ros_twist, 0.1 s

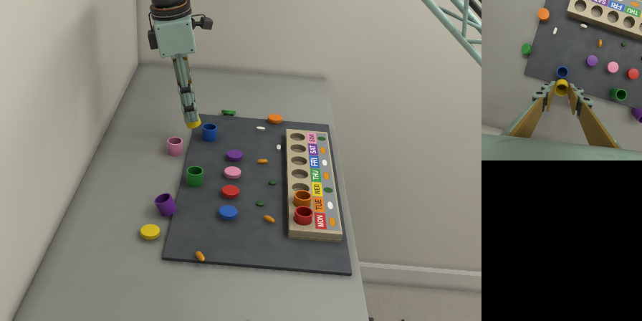R 922 -73 98, -13 -13 -98, -68 73 -1, 35. Base. Camera 103 904 766, 47 -70 -54, -80 -59 7

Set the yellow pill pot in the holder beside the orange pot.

twist: {linear: {x: -0.172, y: 0.002, z: 0.026}, angular: {x: 0.11, y: -0.12, z: 0.70}}
gripper: {position: 0.028}
cmd_vel: {linear: {x: 0.000, y: 0.000}, angular: {z: 0.00}}
